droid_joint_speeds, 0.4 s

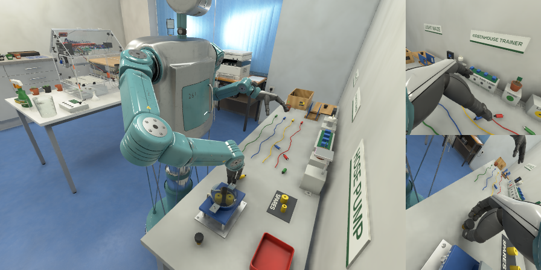R joints 72 41 -105 103 88 -33 -36, 369 -84 33, 0 0 -100, 0 100 0, 35, tips 15 22 124, 24 72 125, 7 72 125. L joints -24 23 20 144 13 -57 79, 396 343 202, 66 -40 -63, -59 -80 -11, 96, tips 15 12 123, 21 -106 124, 4 -106 125. Torso joints 388. Base. Camera 572 -658 575, -46 74 -49, 83 55 4

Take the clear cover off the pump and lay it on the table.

[0.19, 0.16, 0.08, 0.29, -0.04, -0.16, 0.18, 0.63, 0.000, 0.000, 0.000, 0.000, 0.000, 0.000, 0.000, 0.000, 0.000, 0.00, 0.00, 0.00, 0.00, 0.00, 0.00, 0.00, 0.00, 0.000, 0.000, 0.000, 0.000, 0.000, 0.000, 0.000, 0.000, 0.000, 0.000, 0.000, 0.000, 0.000]
